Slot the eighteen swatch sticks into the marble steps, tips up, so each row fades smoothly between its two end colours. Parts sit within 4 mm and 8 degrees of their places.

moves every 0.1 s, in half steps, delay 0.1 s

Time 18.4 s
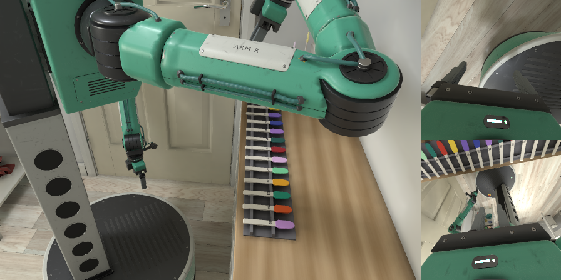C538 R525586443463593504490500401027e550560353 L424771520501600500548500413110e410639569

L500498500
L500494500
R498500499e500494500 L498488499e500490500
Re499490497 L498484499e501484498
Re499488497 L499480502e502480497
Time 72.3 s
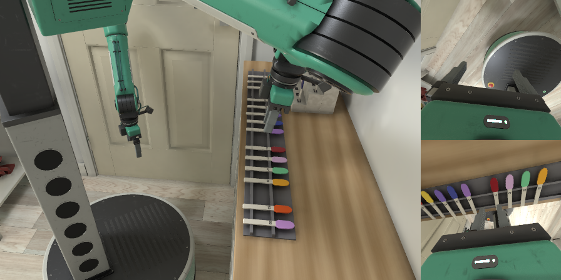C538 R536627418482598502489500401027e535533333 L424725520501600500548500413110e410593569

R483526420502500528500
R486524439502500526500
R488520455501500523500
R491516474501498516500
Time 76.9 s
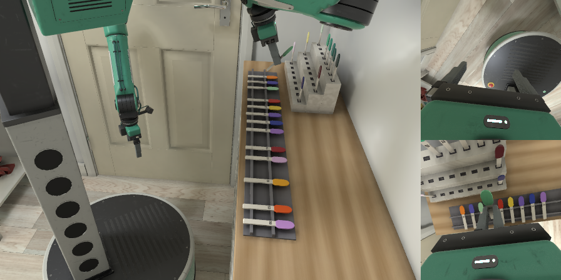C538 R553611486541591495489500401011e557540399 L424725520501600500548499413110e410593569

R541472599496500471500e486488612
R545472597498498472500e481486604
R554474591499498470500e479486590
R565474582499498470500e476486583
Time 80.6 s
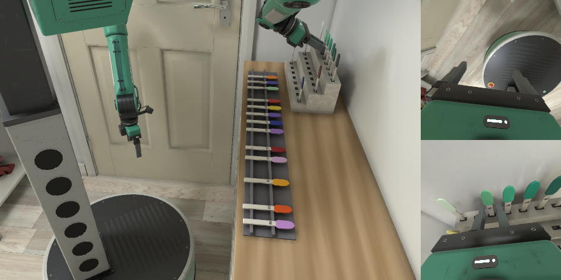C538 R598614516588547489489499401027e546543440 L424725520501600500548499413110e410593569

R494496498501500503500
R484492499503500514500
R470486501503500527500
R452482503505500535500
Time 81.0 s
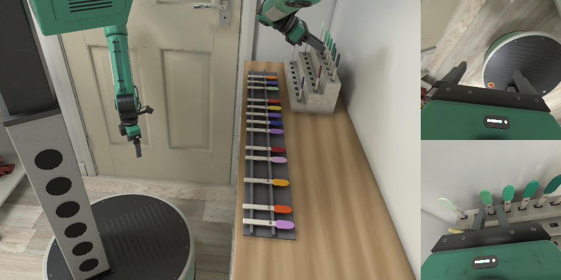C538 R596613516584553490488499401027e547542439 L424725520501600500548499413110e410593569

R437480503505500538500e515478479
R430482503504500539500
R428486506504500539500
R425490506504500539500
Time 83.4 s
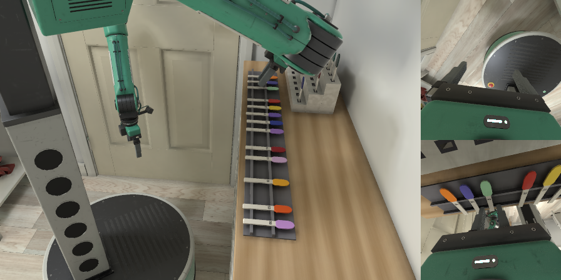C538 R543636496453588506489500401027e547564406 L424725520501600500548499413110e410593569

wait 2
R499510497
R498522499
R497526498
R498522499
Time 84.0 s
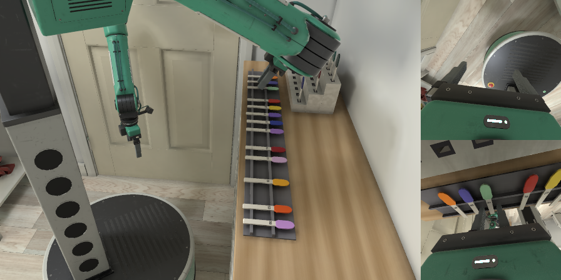C538 R543639496453588505489500401027e547565406 L424725520501600500548499413110e410593569

R498514499
R498508499
hold
hold
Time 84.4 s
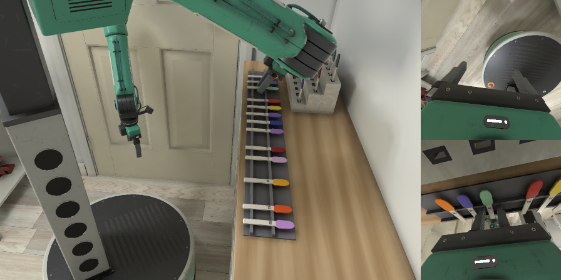C538 R543642496453588506489500401027e545567407 L424725520501600500548499413110e410593569

R498498499500500500481
hold
hold
hold
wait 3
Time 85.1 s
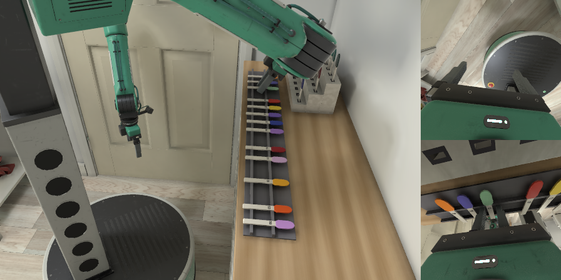C538 R543642496453588505489500401014e545567407 L424725520501600500548499413110e410593569

hold
R498494499499500497500
R500482500499500487496
R504466505497500476500
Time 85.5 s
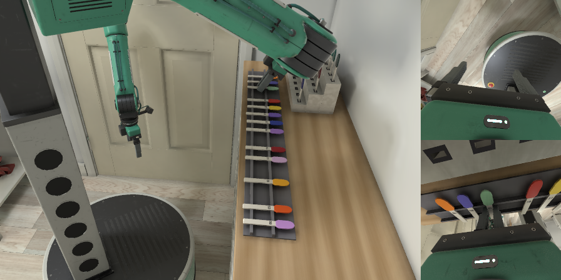C538 R543641496455589505489500401011e546567407 L424725520501600500548499413110e410593569

R510448517496500468500e522458510
R514438529496500463500e525448524
R520434541496500461500
R523434548496500461500
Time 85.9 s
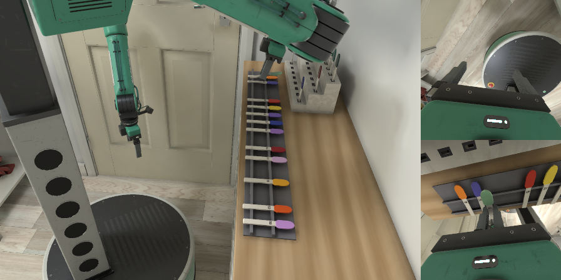C538 R546631501477597503489500401011e550559408 L424725520501600500548499413110e410593569

R526436554496500461500
R527440555496500461500
R532442556496500461500
R536444554496500461500
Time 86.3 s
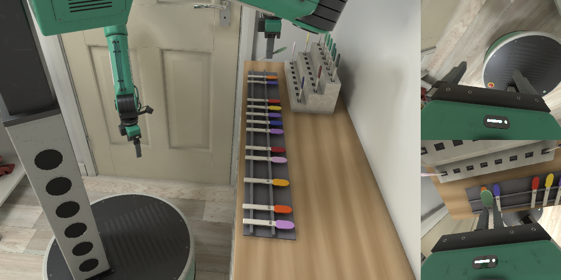C538 R552618512506600499489500401011e552549420 L424725520501600500548499413110e410593569

R542446551496500461500
R547450547496500461500e489456565
R559454541496500461500e488458560
R569460531496500461500e487466550
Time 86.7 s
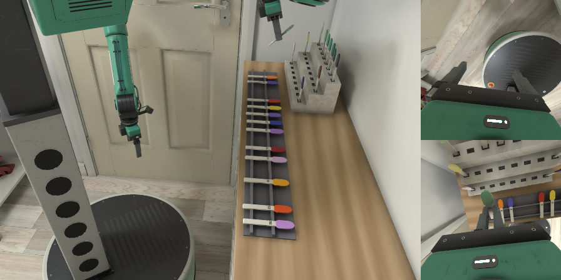C538 R561607524534594496489499401011e550540433 L424725520501600500548499413110e410593569

R576470516497500459500e490476535
R581480505497498459500e492484526
R586490496496498461500e492492521
R585498490496500461500e491498516
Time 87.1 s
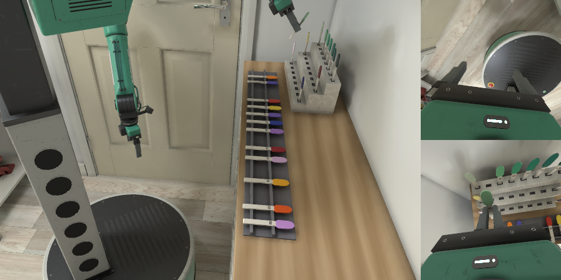C538 R578602527560580493489499401011e548534441 L424725520501600500548499413110e410593569

R578504489496500461500
R568506489496500461500
R553510490498500464500
R537514492497500469500
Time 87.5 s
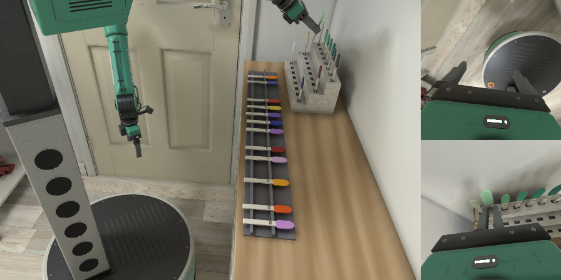C538 R594603526580560490489499401011e546535444 L424725520501600500548499413110e410593569

R523512494499500477500
R511508498499500484500
R502506497
R498506496
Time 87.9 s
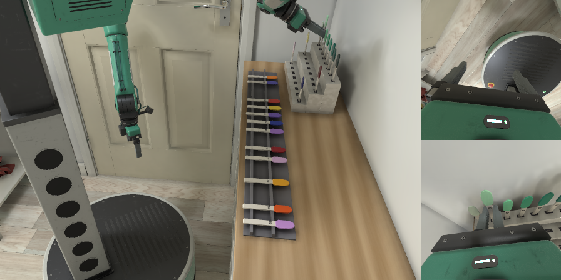C538 R599606525588547490489499401011e544539447 L424725520501600500548499413110e410593569

hold
R499500497
hold
hold
hold
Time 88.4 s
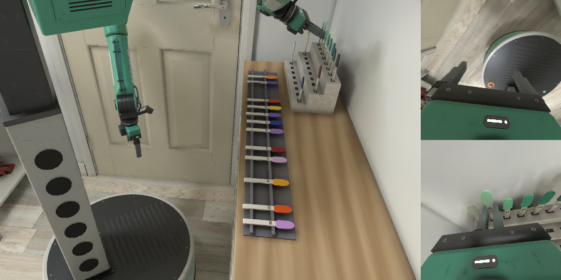C538 R599607525588547490489499401011e543539448 L424725520501600500548499413110e410593569

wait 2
R501500496
R501504496
R498508496
R498512496
R499518497
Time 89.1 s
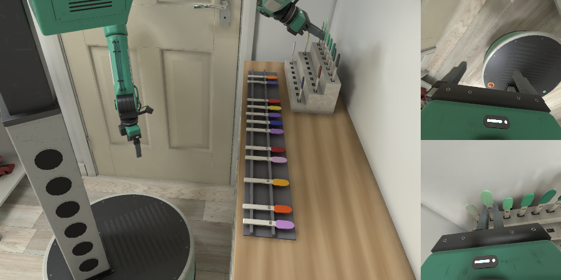C538 R599608525588547490489499401011e543540448 L424725520501600500548499413110e410593569

R499524497e488514514
R498524496
R499516497
R499508497
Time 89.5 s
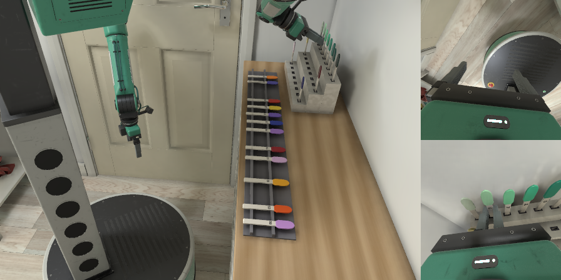C538 R599612525588547490489499401011e541543449 L424725520501600500548499413110e410593569

hold
hold
hold
hold
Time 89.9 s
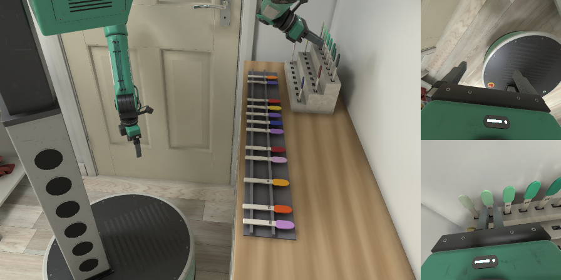C538 R599614525588547490489499401011e541544449 L424725520501600500548499413110e410593569

hold
hold
hold
R498498496501500498510
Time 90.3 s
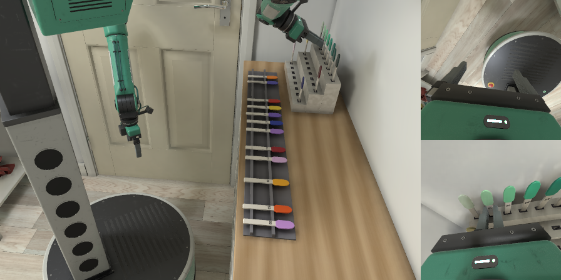C538 R599614525588547490489499401011e541544449 L424725520501600500548499413110e410593569

R498498496501500498508
R498498496500500500500
hold
R491494499501500506500
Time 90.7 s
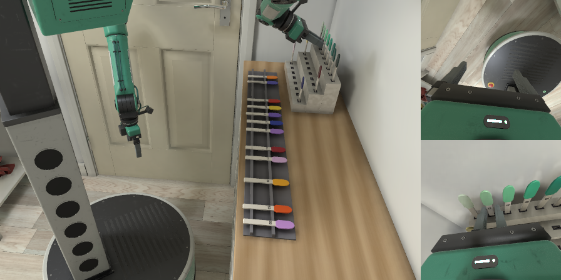C538 R599614525588547490489499401019e541544449 L424725520501600500548499413110e410593569

R473486501503500514500
R449478503502500521500
R423476505503500527500e514476490
R403480506504500529500
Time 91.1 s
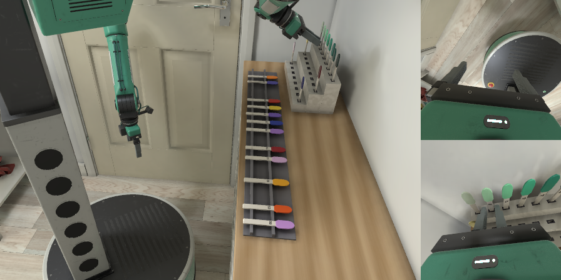C538 R593612526583554490489499401019e543541447 L424725520501600500548499413110e410593569

R393484504503500531500
R393490489503500531500e511498481
R402500459504500532500e522502457
R418508429504500532500e532506432
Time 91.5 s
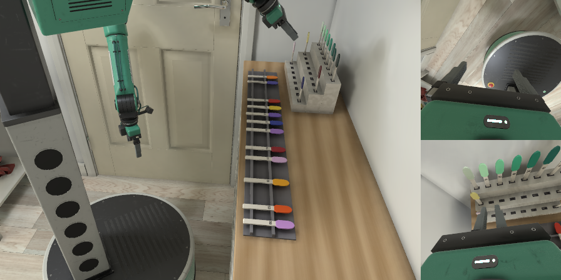C538 R572609527570571492489499401019e546538444 L424725520501600500548499413110e410593569

R436516407503502531500e534512416
R447518397503502531500e532514405
R456520394503500531500e528516393
R460522392502500533500e523514389
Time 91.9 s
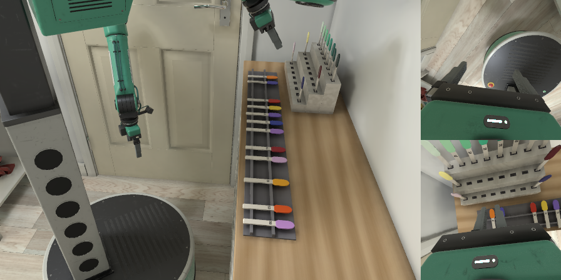C538 R559611512554584494489500401019e553540427 L424725520501600500548499413110e410593569

R464522390503502534500e517512385
R470522389504502532508e510510380
R473524389503500531500e504508379
R473522389503500531500e496506380
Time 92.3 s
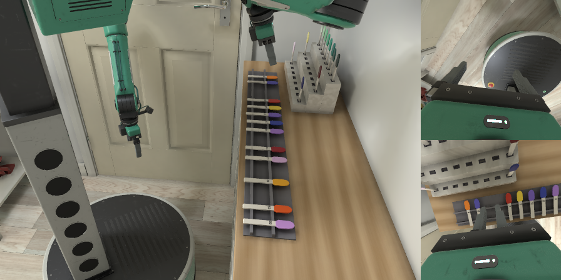C538 R550616488531595497489500401027e556542402 L424725520501600500548499413110e410593569

R473522389503500531500e488502380
R474522390503500531500e483496381
R476524391503500531500
R478522392503500531500
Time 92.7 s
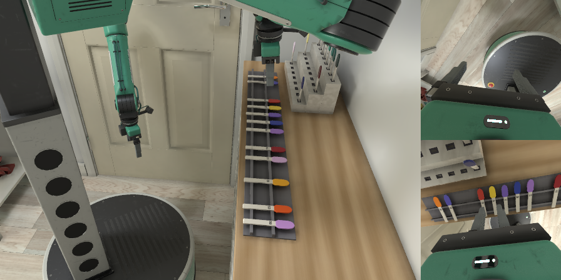C538 R544620465509600499489500401027e554542377 L424725520501600500548500413110e410593569

R476522391503500531500
R476524391503502531500
R475528392503500531500
R477528399503500531500
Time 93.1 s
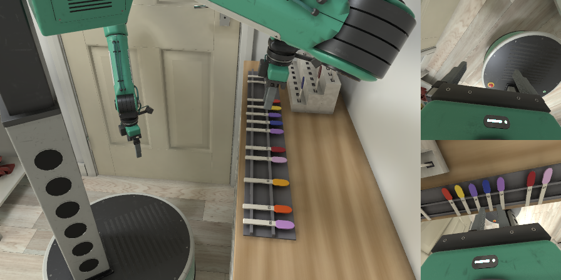C538 R539626442486599502489500401027e547541353 L424725520501600500548500413110e410593569

R479526408503500531500
R483526423502500528500
R485524441502500526500e484492474
R489520460502500521500
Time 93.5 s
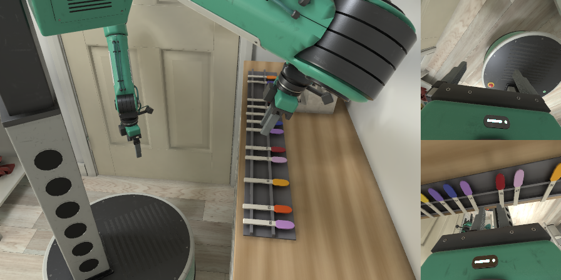C538 R535631422465594504489500401027e538539339 L424725520501600500548500413110e410593569

R493516478501500516500
R495512489500500510500
hold
hold
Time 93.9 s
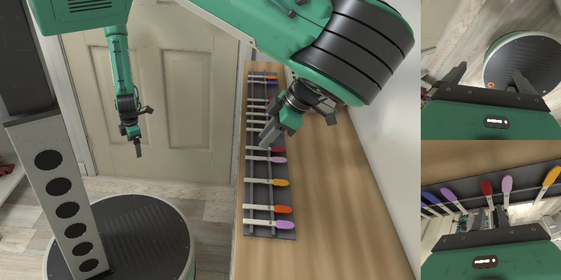C538 R534635417454589506489500401027e537539337 L424725520500600500548500413110e410593569

hold
hold
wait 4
R498500503
hold
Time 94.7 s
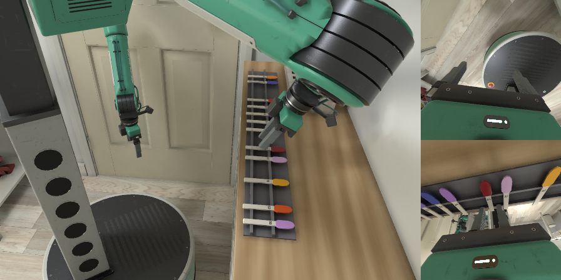C538 R534636417453588506489500401027e537539337 L424725520500600500548500413110e410593569

R497498501
hold
R498498499
R498508499
R498520499
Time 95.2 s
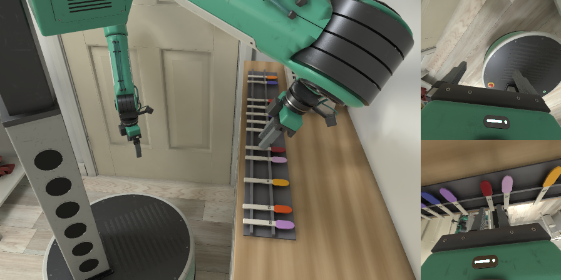C538 R534636417453588506489500401027e537539338 L424725520501600500548500413110e410593569

R497524501500498500500
R499522502
R499516502
R497508501
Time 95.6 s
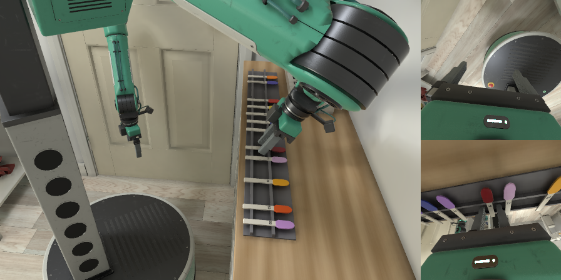C538 R534641417453588505490500401027e538541339 L424725520500600500548500413110e410593569

hold
hold
R498498499500500500481
hold
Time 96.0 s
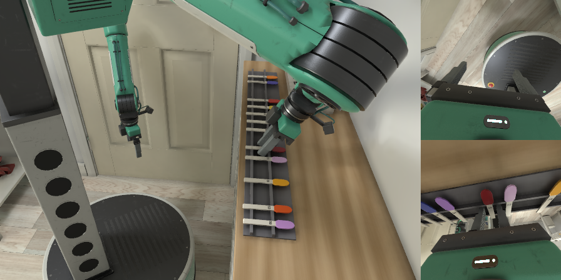C538 R534642417453588505490500401026e538542340 L424725520501600500548500413110e410593569

hold
hold
R499496502499500497500
R500484507499500487496
R503468514497500476500
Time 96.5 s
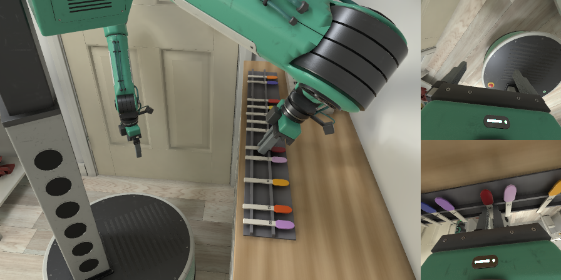C538 R534641417453588505490500401011e538542340 L424725520500600500548500413110e410593569

R509456533496502468500
R516450555496500463500
R520450573496500461500
R523454582496500461500
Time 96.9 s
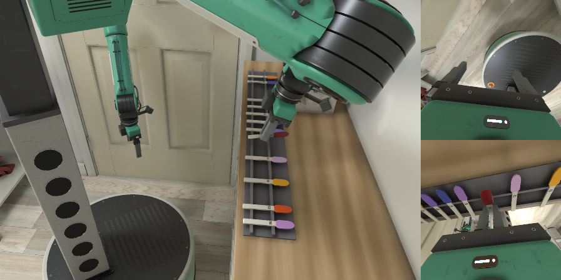C538 R536634423473596503489500401011e539539340 L424725520501600500548500413110e410593569

R526460586496500461500e542508573
R524464588496500461500e542510583
R524466588496500461500e539514591
R526468589496500461500e536516596
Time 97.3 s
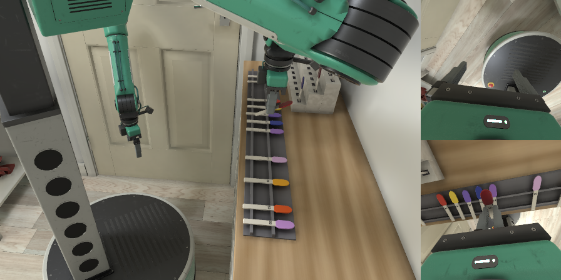C538 R542625441502600499489499401011e547540354 L424725520500600500548500413110e410593569

R527470587496500461500e531516602
R530470587496500461500e527510604
R536470586496500461500e522506605
R541472582496500461500e517502602
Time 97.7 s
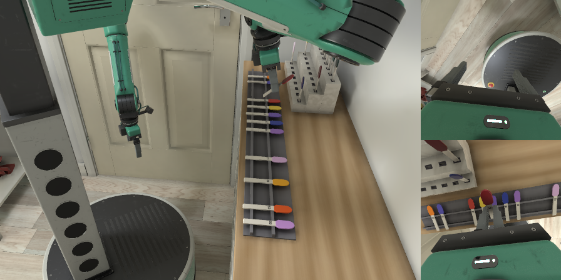C538 R548619460530595496489499401011e554543375 L424725520501600500548500413110e410593569

R546472578496500461500e512498598
R553472571496500461500e507496588
R568478552497500459500e504492568
R582484530497500459500
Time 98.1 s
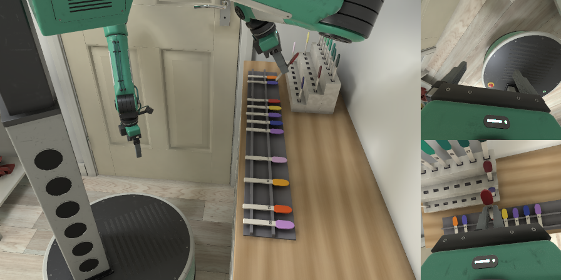C538 R559613476556583493489499401011e556543396 L424725520501600500548499413110e410593569

R584494509496500461500
R578502496496500461500
R563510490496498463500e497506515
R546514490497498469500e496508517
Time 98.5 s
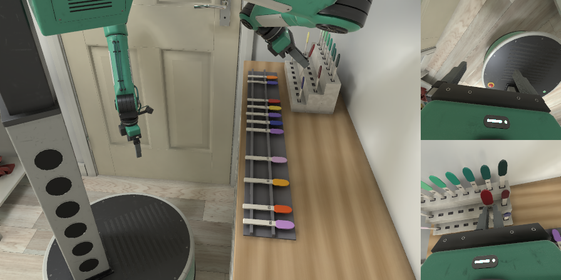C538 R574612481575566491488499401011e556543403 L424725520501600500548499413110e410593569

R526514494497500476500e496510517
R513512495499500484500
R504510498
R501508496499500497500
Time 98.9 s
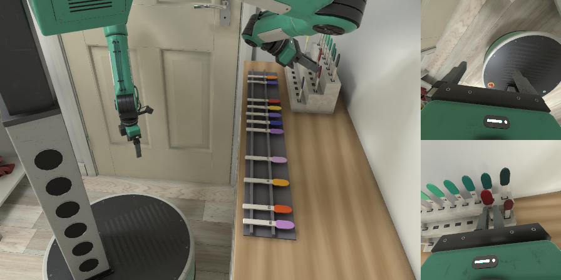C538 R583615480587548490489499401011e556545406 L424725520501600500548499413110e410593569

hold
hold
hold
hold
hold
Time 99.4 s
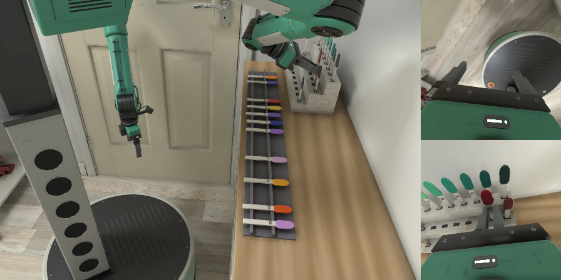C538 R583616479588547490489499401011e555546406 L424725520501600500548499413110e410593569

R499498497
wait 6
R498500499
R497504498
R497510498
R498512499
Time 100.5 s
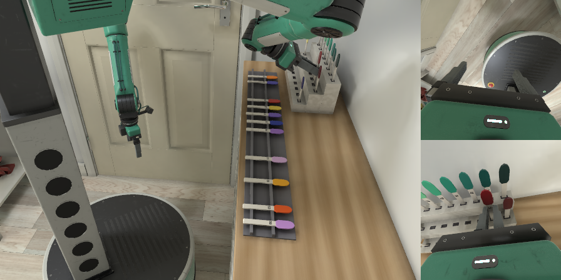C538 R583617479588547490489499401011e555546406 L424725520501600500548499413110e410593569

R498510499
R499506497
R499502497
hold
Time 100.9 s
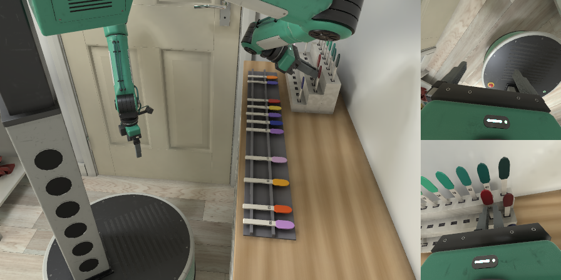C538 R583619479588547490489499401011e555547406 L424725520501600500548499413110e410593569

hold
hold
R498508499
R498516499
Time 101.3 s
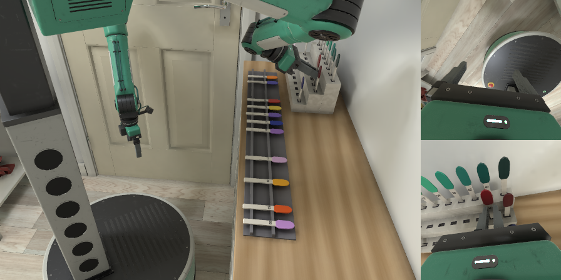C538 R583619479588547490489499401011e555547406 L424725520501600500548499413110e410593569

R498518499
R498514499
R498508499
hold
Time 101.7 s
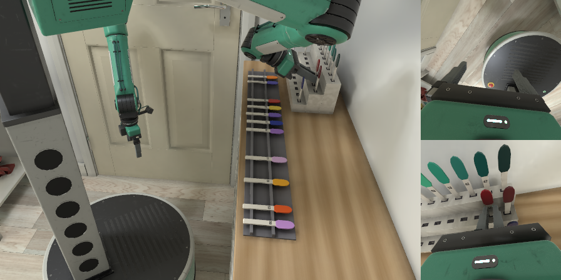C538 R583623479588547490489499401011e554550407 L424725520501600500548499413110e410593569

hold
hold
R499498497500500500510
R499498497500500500508
hold
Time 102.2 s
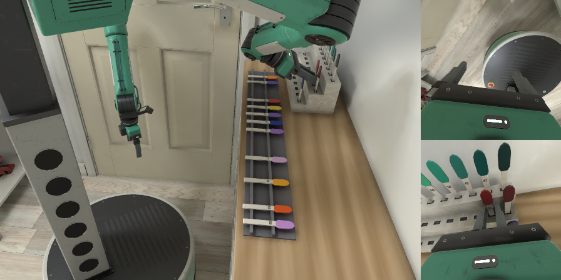C538 R583623479588547490489499401020e553550407 L424725520501600500548499413110e410593569

hold
R493496500503500507500e503492499
R486492500502500518500e507484490
R476488500504500529500e508482481
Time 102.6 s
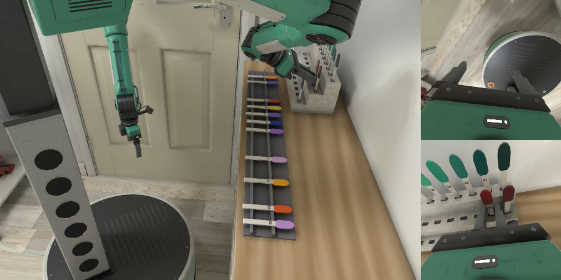C538 R582623479586550490489500401019e554549407 L424725520501600500548499413110e410593569

R464484502504500537500e509482477
R456484504504500539500e507482476
R452484503504500539500e506486477
R451486505504500539500e505488479
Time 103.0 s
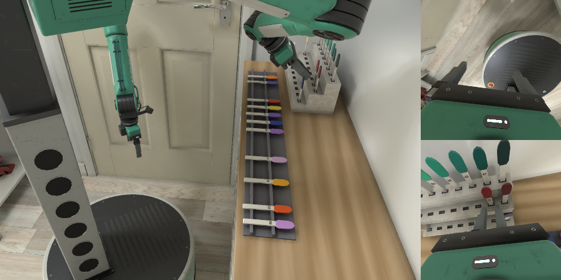C538 R575620480570571492489499401019e556545402 L424725520501600500548499413110e410593569

R449488503504500539500e504492481
R449490503504500539500
R447494502504500539500
R448498501504500539500
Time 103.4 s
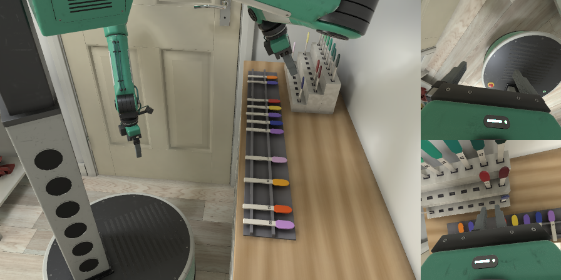C538 R565618481550586494489499401019e556544398 L424725520501600500548499413110e410593569

R448504498504500539500
R450510495504500539500
R452516491505500538500
R455522488505500538508e493514478
